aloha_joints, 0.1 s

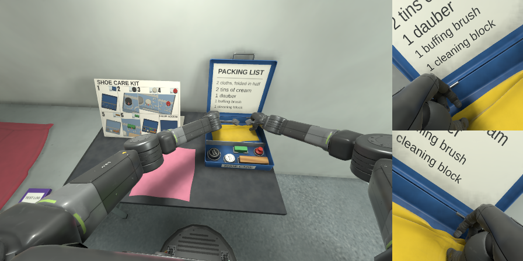R joints 75 35 -107 63 -146 22 -104, 664 -251 26, 22 9 -97, 97 2 22, 9, tips 15 29 124, 16 64 125, 6 43 72, -10 41 63, -21 39 58. L joints 61 -4 -77 42 12 -46 72, 661 -53 26, 23 -8 -97, -97 -2 -23, 9, tips 15 -30 124, 15 -64 125, 6 -44 72, -10 -40 64, -21 -40 58. Torso joints 342. Base. Head 5 48. Camera 78 5 632, 66 6 -75, 9 -100 0
[1.060, -0.078, -1.340, 0.735, 0.217, -0.807, 1.256, 0.10, 0.015, -0.030, 0.124, 0.015, -0.064, 0.125, 0.006, -0.044, 0.072, -0.010, -0.040, 0.064, -0.021, -0.040, 0.058, 1.305, 0.618, -1.874, 1.103, -2.550, 0.386, -1.817, 0.10, 0.015, 0.029, 0.124, 0.016, 0.064, 0.125, 0.006, 0.043, 0.072, -0.010, 0.041, 0.063, -0.021, 0.039, 0.058, 0.342, 0.000, 0.000, 0.000, 0.086, 0.837]

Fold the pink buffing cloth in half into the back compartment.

[1.061, -0.078, -1.339, 0.736, 0.218, -0.808, 1.255, 0.12, 0.015, -0.028, 0.124, 0.015, -0.066, 0.125, 0.006, -0.043, 0.074, -0.010, -0.040, 0.066, -0.021, -0.039, 0.059, 1.305, 0.618, -1.874, 1.104, -2.550, 0.386, -1.817, 0.13, 0.016, 0.028, 0.124, 0.015, 0.066, 0.125, 0.006, 0.043, 0.074, -0.010, 0.040, 0.066, -0.021, 0.039, 0.060, 0.342, 0.000, 0.000, 0.000, 0.087, 0.837]
